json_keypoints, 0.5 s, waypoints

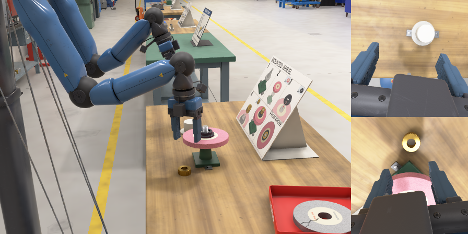R 538 -325 120, 4 -1 -100, -84 54 -4, 60. L 540 92 230, 36 -10 -93, -12 -99 6, 94. Base. Camera 444 -1521 597, 5 94 -33, 100 -6 -3
{"right": {"points": [533.4, -323.9, 240.1, 571.8, -346.5, 121.7, 504.3, -303.3, 118.7]}, "left": {"points": [496.0, 103.8, 341.2, 532.8, 35.6, 233.2, 546.3, 148.6, 226.7]}, "base": [0.0, 0.0, 0.000]}

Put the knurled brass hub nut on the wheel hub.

{"right": {"points": [526.8, -336.7, 168.6, 549.2, -369.5, 48.5, 503.4, -303.6, 48.7]}, "left": {"points": [496.1, 103.8, 341.1, 532.9, 35.7, 233.2, 546.4, 148.7, 226.6]}, "base": [0.0, 0.1, 0.000]}
